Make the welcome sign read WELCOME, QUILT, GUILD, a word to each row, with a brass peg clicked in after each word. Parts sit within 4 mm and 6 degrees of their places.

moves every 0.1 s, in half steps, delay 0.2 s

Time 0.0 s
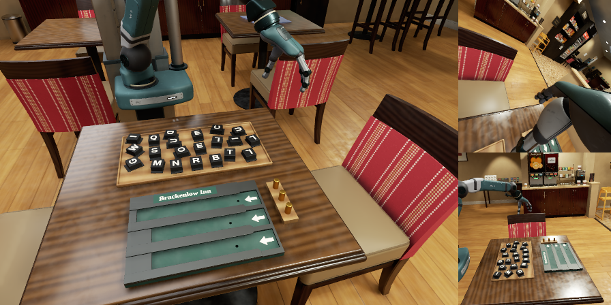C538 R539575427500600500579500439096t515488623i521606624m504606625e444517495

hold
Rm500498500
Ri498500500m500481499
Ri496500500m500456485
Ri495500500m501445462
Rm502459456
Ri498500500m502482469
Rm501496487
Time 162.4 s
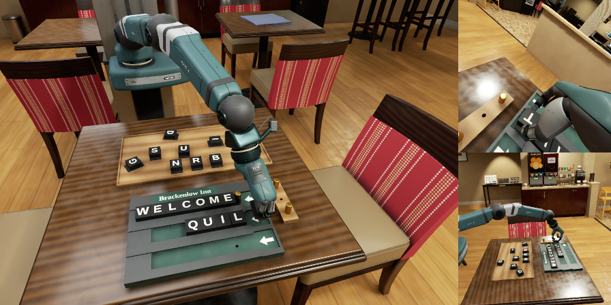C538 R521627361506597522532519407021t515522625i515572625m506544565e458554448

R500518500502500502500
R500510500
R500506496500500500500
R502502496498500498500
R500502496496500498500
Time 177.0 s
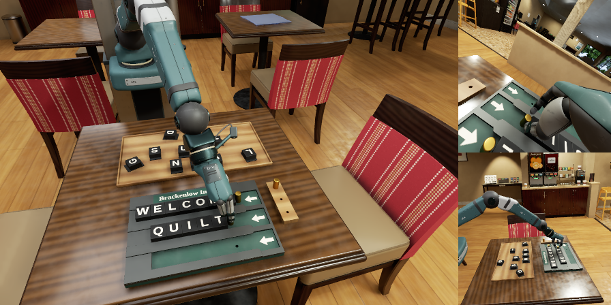C538 R500627358521598498522493403019t512524624i515571626m507545564e446528453

R427496558490482519500m500500506
R410498571488478523500
R397500582486476527500
R390500589485474531500
R386502591485474533500
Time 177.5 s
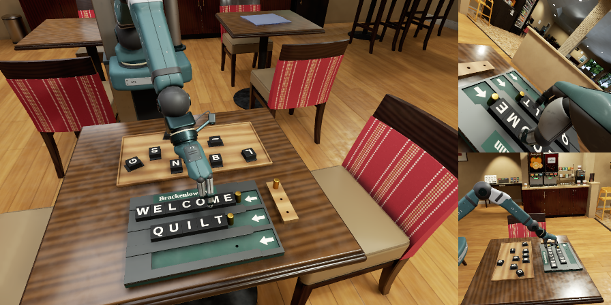C538 R482625373506599491538489408032t515514624i515580625m507544574e438513461

R384502591485476533500
R384502591487478533500
R386502589487480533500
R393502581489484531500
R404504572492486527500
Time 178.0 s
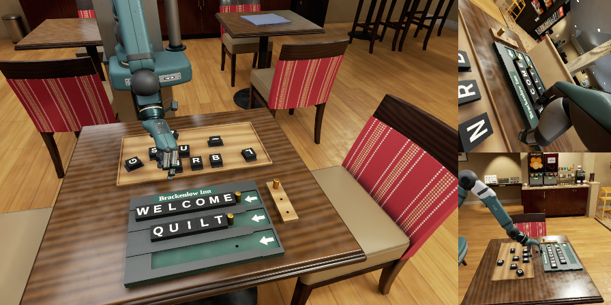C538 R449625398480594474561491422032t515514624i515579625m507544574e427500474

R421508558494490524500
R438510545497492518500
R455512530497496514500
R472510518497498508500
R485506507500500504500
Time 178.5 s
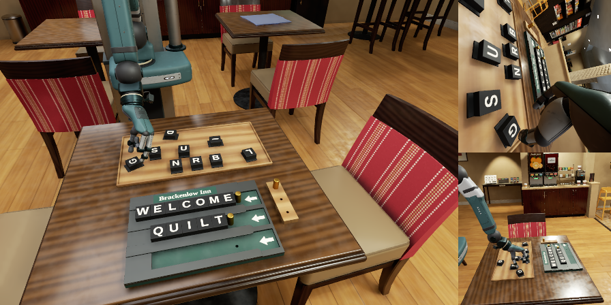C538 R432627412466588466569498427032t515514624i515579625m507544574e421497478

hold
hold
hold
R500510500
R500520500498498502500t500501500i500499500
R500526500t501506500i501495500m500500499
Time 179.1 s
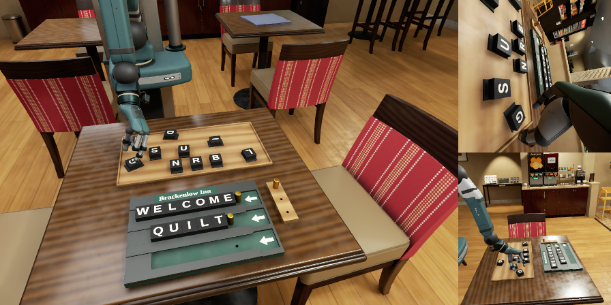C538 R429628413464587466569500428032t515514624i515579625m507544574e420497477

R500526500t500503500i500496500m499500500
R500520502t500504500i500497500
R500514500t500503500i500496500m500500501
R500508500t500504500i500495500
R500506500t500504500
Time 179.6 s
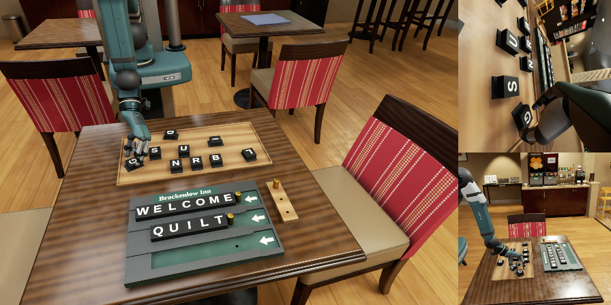C538 R429634413464586464570500428025t515519624i515575625m506544574e422501471

Rt500504500i500495500
Rt500504500i500496500
Rt500502500m500500499
Rt500505499i500494499m500500497
hold
Rt501508498i501492498m500500497
Rm500500497
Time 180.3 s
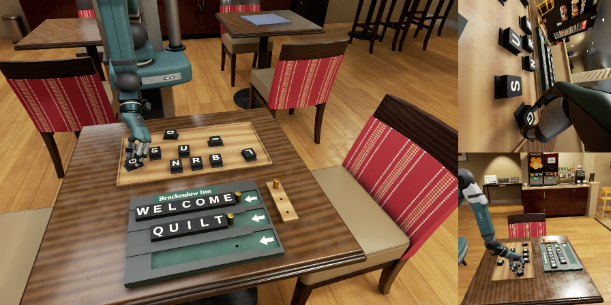C538 R429635413464586464570500428019t515522624i515570625m507544571e422502470

R500500498502504498500t500508499m500500497
R500500496507508493500t500507499m500500497
R501500492513520485500
R499498488520532476500m500500497
R497498486523548466500
R495498484524560456500
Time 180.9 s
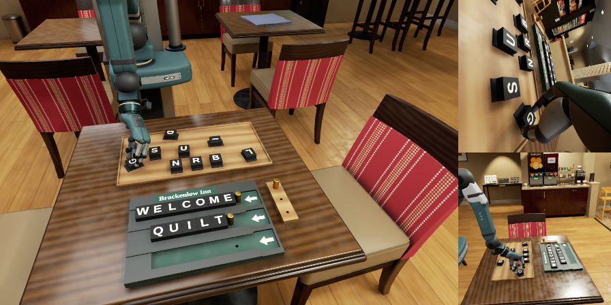C538 R429635413468591474562499422019t514522624i515569625m507544567e421501471

R495498486520570451500t502508499m500501499
R493500487514576447500
R493500491507578444500
R492502495498576446500
R492504499490570447500
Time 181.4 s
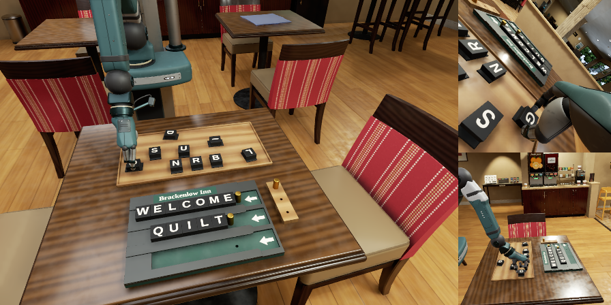C538 R429635410503600500508500400019t515523624i515569625m507545565e418501471

R490504503486562449500
R492504505484550456500
R494504505485538465500
R498502502488524477500
R498502502491514485500
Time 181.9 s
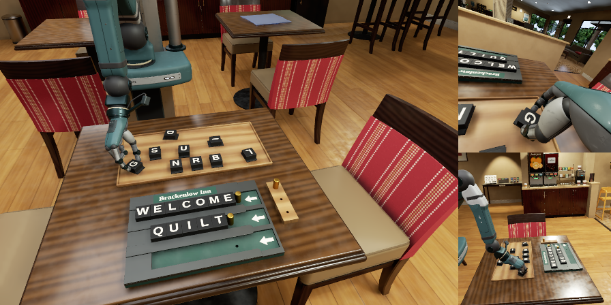C538 R429635409541589479454499411019t515523624i515569625m507545565e417504466

hold
hold
hold
Rt500504500i500497500
R500498500t499500500i500499500
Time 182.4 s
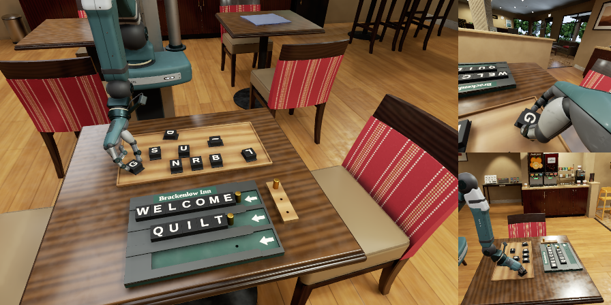C538 R429635409547583470447500415019t515523624i515569625m507545565e416506464

Rt500498500i500502500
R500496500t500496500i500504500
R502488500500496504500t500492500i500509500m500499502
R502478500499490510500m500499505
R502470500500482520500t500496500m500500506
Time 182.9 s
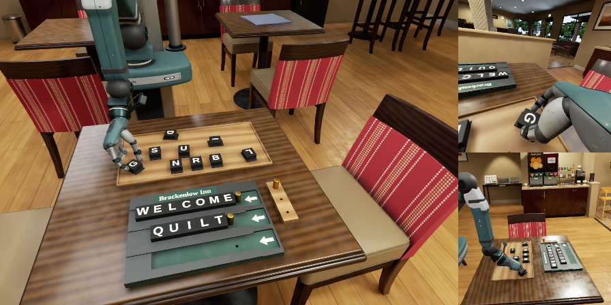C538 R429634409546584471447499415026t515518625i515574625m507544565e416505465

R504468498500472530500m500500506
R506474497499460540500m500500504
R508484497498452550500m500500503
R508492497500444554500
R510496499497440558500
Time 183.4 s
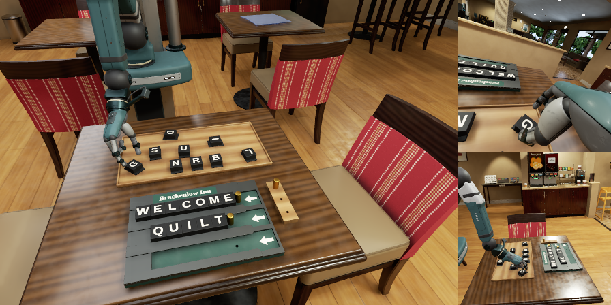C538 R429628409530593479471488405032t515514625i515579625m507544573e417499474

R510500501497438560500
R510502501495436558500
R510500501495438556500
R510500503496442552500
R508502503496452544500
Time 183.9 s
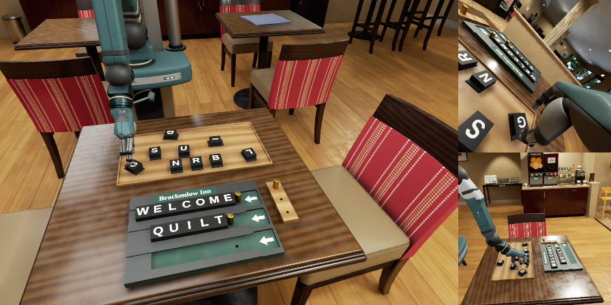C538 R430628409485597480538487408032t515514625i515579625m507544574e419497477

R506502502495462534500
R504502502498474524500
R502500502499484514500
R502500500500492506500
hold
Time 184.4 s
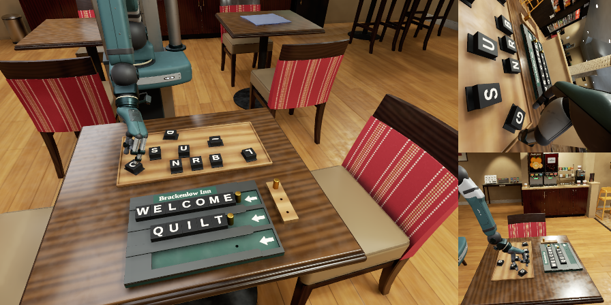C538 R430628409467589470565499424032t515514625i515579625m507544574e420497477

hold
hold
R500506502498498502500
R500512502496496504500
R500516502494492505500
R500518502493490507500
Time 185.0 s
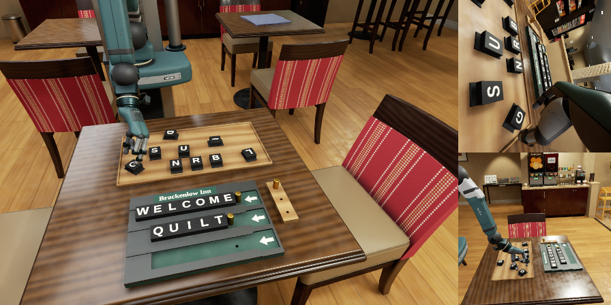C538 R430628410465588468568500426032t515514625i515579625m507544574e421498476

R500518502493492507500
R500516502496494506500t500502500i500499500
R500514502t501506499i501495499m500500499
R500512502t500503500i500497500m499500500
R500510500t500504500i500496500
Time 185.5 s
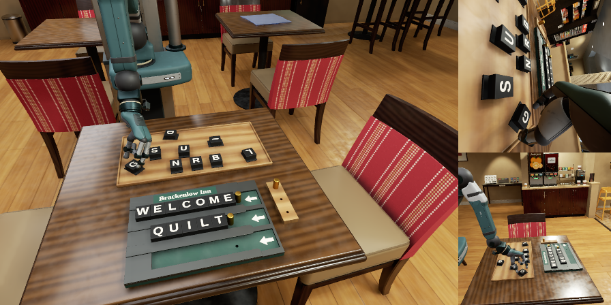C538 R430632410463585461572500431031t515515625i515579625m507544574e422501471

Rt500503500i500497500m500500501
R500504500t500504500i500496500
Rt500504500i500496500
Rt500504500i500496500
Rt500501500i500499500
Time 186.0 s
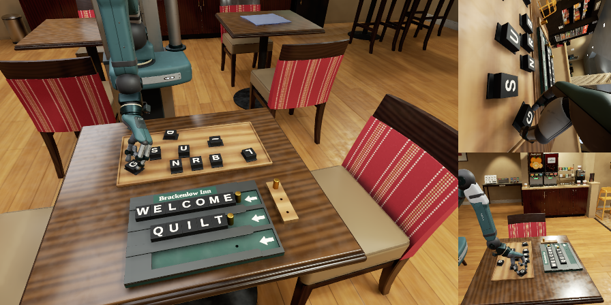C538 R430634410463585461572500431023t515521624i515573625m506544574e422502469

Rt500505499i500495499m500500498
Rt500506499m500500497
Rt501507499i501493499m500500497
Rm500500497
Rm500500497
R500502498502504496500m500500497
R500502498507508493500m500500497
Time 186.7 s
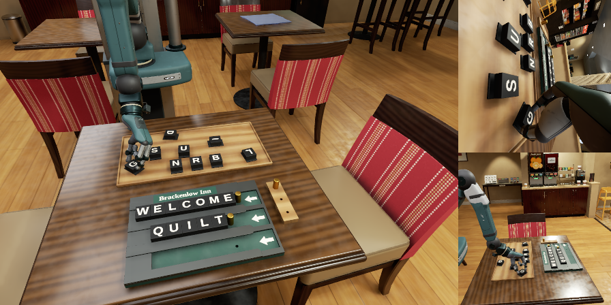C538 R430634410463585461572500431020t515522624i516572625m506544570e422502469

R498500496513518485500
R498500496520528478500m500500497
R497500494523542470500
R495500494523552462500
R493500493522560458500
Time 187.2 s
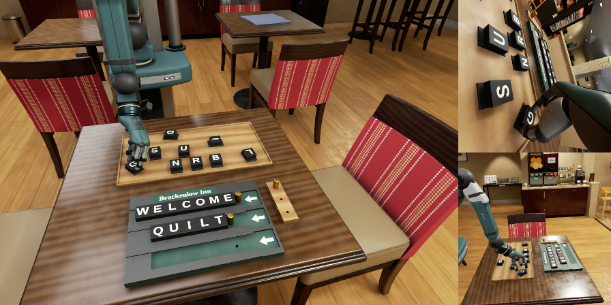C538 R430634410471593479557499418020t514522624i516572625m506544565e421501471

R492500495518562457500
R490500497512566455500
R490500497506566454500
R490502499501558458500
R492502501499548466500
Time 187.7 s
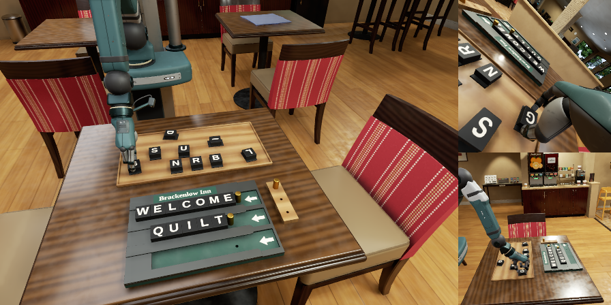C538 R430635409506600499504499400021t515522625i516572625m506544565e418501471

R494502501498534476500
R496498502497520484500
R498486500
R502472498
R513454493
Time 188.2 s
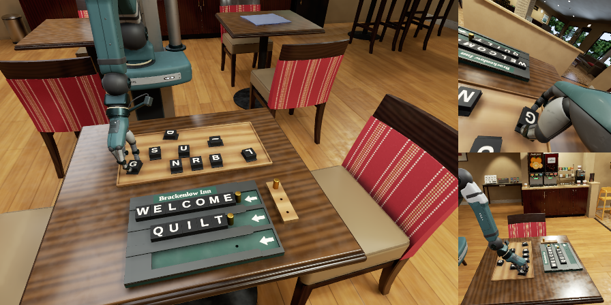C538 R429634409525597494477500403021t515522625i516572625m506544565e417501471

R523444484500496500500
R543448471498492498500
R560462459496488498500
R579478442496486498500
R596492432496484496500
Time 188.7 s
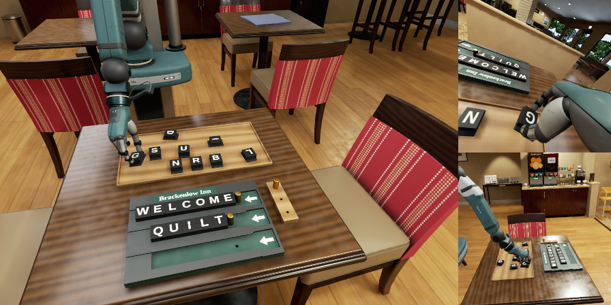C538 R437622404526596494482499402021t516522625i516572625m506544565e419496479

R613500421496484496500
R628502414495484494500
R634500409495484494500
R636500407495486494500
R636500407495486494500
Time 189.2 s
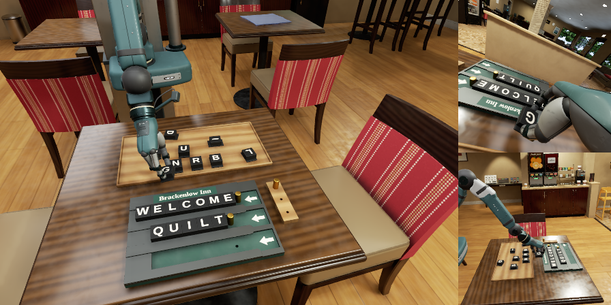C538 R466621383530595495496496400021t516522625i516572625m506544565e430505468

R636502409495488494500
R632502409495490492500
R626502412495492492500
R613502421495494494500
R600506432497494494500
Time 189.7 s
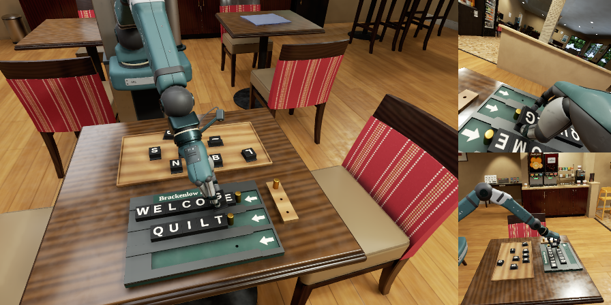C538 R500621359536593495506493400020t516522625i516572625m506544565e444524455

R579514444497496494500
R560524457
R541526469496498496500
R526522480
R511512491
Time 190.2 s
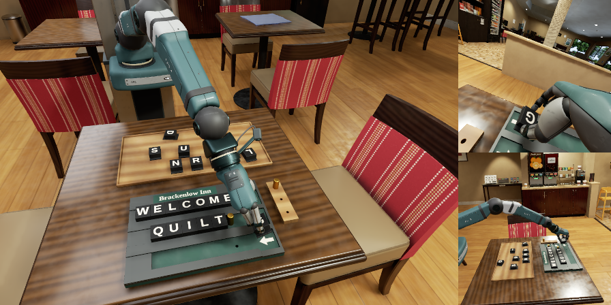C538 R520625346539592495509491401020t516522625i516572625m506544565e453546448

hold
hold
hold
R500510498500502498500
R500518498
R500522500500502498500
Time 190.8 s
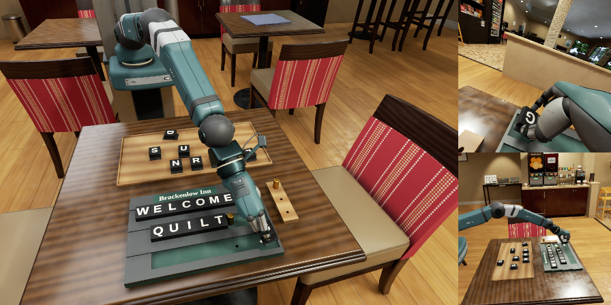C538 R521626345540592494509490401020t516522625i516572625m506544565e454549447

R498516500
R498512502
R498506502
R500502504504500500500
R500500504506500502500
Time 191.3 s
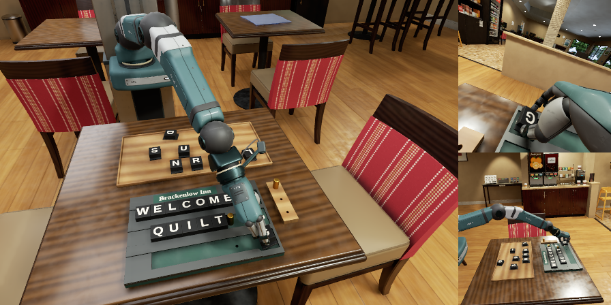C538 R521631345541591494508490401020t516522625i516572625m506544565e454551446

R502502500510500505500
R502504496513500507500
R506506495513500507500
R506506497512500505500
R506506499
